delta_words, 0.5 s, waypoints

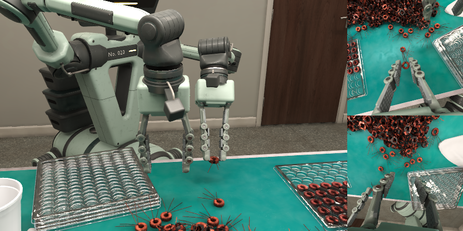R -14 282 515, 2 99 11, -100 2 0, 58. L 90 318 625, -2 87 -49, -100 -4 -4, 22. Camera 408, 0 35 94, 100 0 0

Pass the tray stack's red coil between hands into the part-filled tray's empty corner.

R left 63 up 26 near 14 tipnear 15 ccw 10 tipright 1 open 18 L right 101 down 12 away 37 tipnear 1 ccw 15 tipright 2 close 6
